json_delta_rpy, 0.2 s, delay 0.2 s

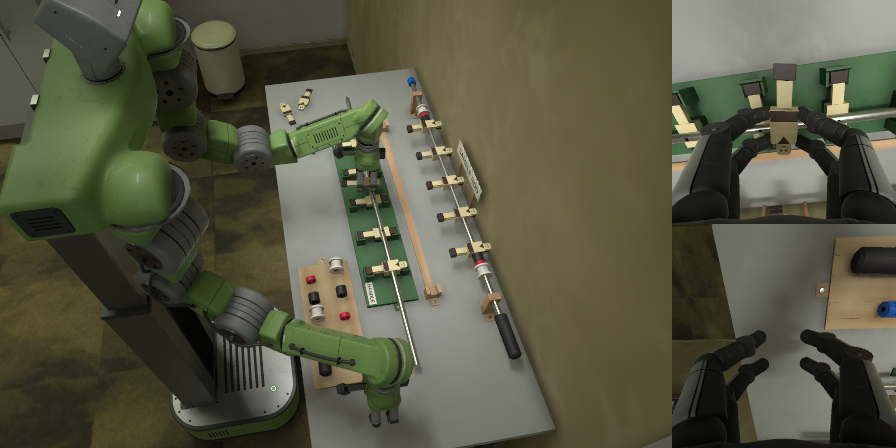R 425 -414 101, -1 -1 -100, 0 100 -1, 37, tips 19 -27 146, 18 26 146, -18 27 146, -18 -27 146. L 520 212 85, 0 1 -100, 16 99 0, 24, tips 19 20 145, 18 -20 145, -18 -20 145, -18 20 145. Base. Camera 297 -705 1231, 8 56 -82, 99 -16 -1

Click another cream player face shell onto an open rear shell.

{"right": {"position": {"x": 0.0, "y": -0.3, "z": -0.2}}, "left": {"position": {"x": 1.7, "y": -3.4, "z": -2.5}, "rotation": {"roll": 0.0, "pitch": 0.0, "yaw": 0.6}, "grip": 0.07}}
